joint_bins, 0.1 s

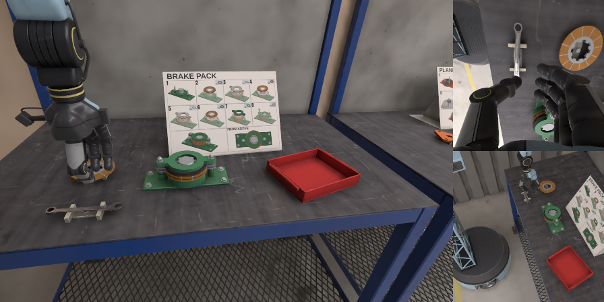R joints 12 59 -1 122 -11 -5 3, 547 -106 114, 6 -1 -100, 100 -7 6, 26, tips 0 -26 176, 30 24 178, 0 24 179, -30 24 178. Torso joints 892. Base. Camera -1 -283 447, 84 -24 -49, -25 -97 4

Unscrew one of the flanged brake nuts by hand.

130 126 129 128 127 130 127 46 128 128 128 128 128 128 128 128 128 128 128 128 128 128 128 128
